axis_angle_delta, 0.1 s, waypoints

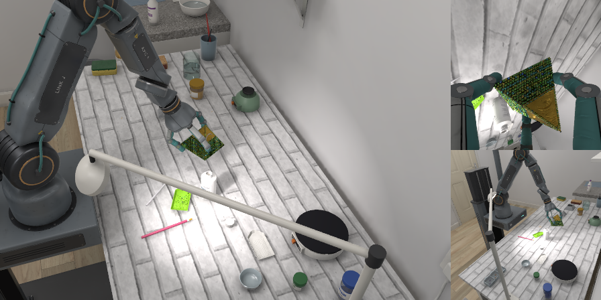R 511 121 101, 45 -9 -89, 87 -19 46, 91, tips 0 -53 146, 46 28 147, -46 28 147. Camera 211 -840 1003, 28 68 -68, 94 -35 4

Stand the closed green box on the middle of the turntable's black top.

position: 9.2 -9.8 1.0; rotation: 0.07 -0.32 -0.94 1.5; gripper: 7.6; thumb: 0.0 1.4 0.0; index: -2.3 -1.4 -0.4; middle: 2.3 -1.4 -0.4
